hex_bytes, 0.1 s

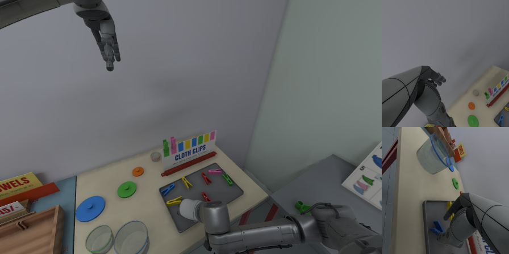R 1 692 365, 15 90 41, -94 0 34, 19, tips 14 26 134, 16 76 136, 7 47 80, -11 44 71. L -222 99 491, 0 100 0, 32 0 -95, 104, tips 9 10 133, 25 -112 135, 7 -113 135, -11 -113 131. Base. Camera 737, 0 56 83, 100 0 0

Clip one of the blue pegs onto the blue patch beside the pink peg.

82680A845800800800CFA800800800800800800800800800800800800800800800800800800000800800800800800800800800800800800800800800800
